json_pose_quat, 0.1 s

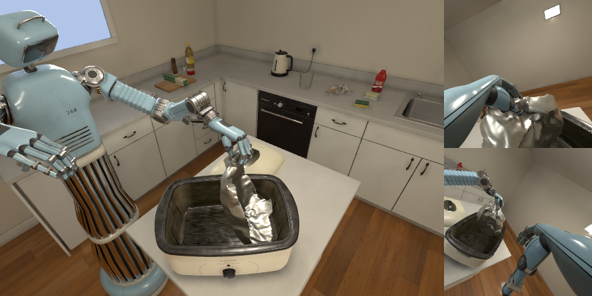R 470 -151 580, 0 0 -100, 82 57 0, 108, tips 16 23 126, 25 155 127, 7 155 127, -11 156 122, -28 156 103. L 720 290 425, 15 -31 -94, -96 -27 -7, 0, tips 15 -84 125, 24 -91 127, 7 -92 128, -11 -91 122, -27 -93 106. Camera 1118 -192 970, -54 58 -61, 75 66 -5
{"right": {"position": [0.470, -0.151, 0.580], "rotation": [0.002, -0.462, -0.887, 0.000], "gripper": 0.108, "thumb": [0.016, 0.023, 0.126], "index": [0.025, 0.155, 0.127], "middle": [0.007, 0.155, 0.127], "ring": [-0.011, 0.156, 0.122], "little": [-0.028, 0.156, 0.103]}, "left": {"position": [0.720, 0.290, 0.425], "rotation": [0.078, 0.781, -0.600, 0.157], "gripper": 0.000, "thumb": [0.015, -0.084, 0.125], "index": [0.024, -0.091, 0.127], "middle": [0.007, -0.092, 0.128], "ring": [-0.011, -0.091, 0.122], "little": [-0.027, -0.093, 0.106]}}

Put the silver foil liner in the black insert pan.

{"right": {"rotation": [0.001, -0.462, -0.887, -0.001]}, "left": {"position": [0.692, 0.262, 0.404], "rotation": [0.102, 0.800, -0.574, 0.140], "thumb": [0.018, -0.102, 0.116], "index": [0.022, -0.079, 0.123], "middle": [0.006, -0.084, 0.125], "ring": [-0.011, -0.090, 0.122]}}
